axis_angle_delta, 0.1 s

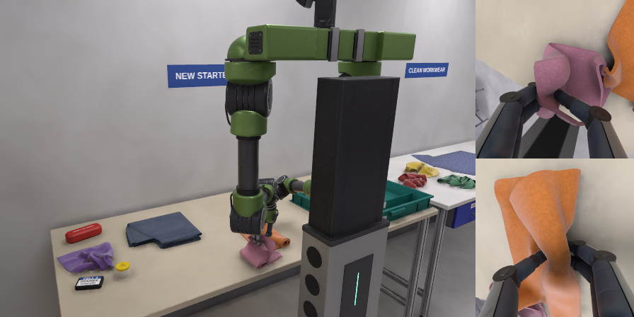R 487 -120 24, 0 29 -96, 1 -96 -29, 14, tips 0 -15 144, 12 16 145, -12 15 145. L 307 16 77, -12 42 -90, 18 -88 -44, 1, tips 0 7 142, 12 -11 146, -12 -11 145. Base. Camera -757 762 815, 82 -49 -28, -51 -86 0

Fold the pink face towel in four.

right position: 0.0 0.0 0.0; gripper: 0.0; thumb: 0.0 0.8 -0.3; index: 0.0 -0.7 -0.2; middle: 0.0 -0.5 -0.1
left position: 0.1 -1.6 -1.1; rotation: 0.97 -0.23 0.00 2.1; gripper: 0.0; thumb: 0.0 -1.1 -0.6; index: 0.0 1.4 -0.6; middle: 0.0 1.2 -0.5
base: 0.0 0.0 0.0
